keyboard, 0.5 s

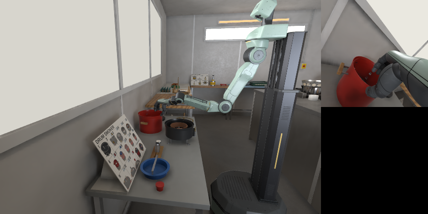R -20 399 1368, -33 89 30, -65 -45 61, 53, tips 19 16 149, 27 88 150, 5 90 150, -16 89 145. Base. Camera 597, 0 25 97, 100 0 0

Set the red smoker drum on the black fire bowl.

> x12 thumb 0 6 0 index 0 -2 0 middle 0 -4 0 ring 0 -2 0
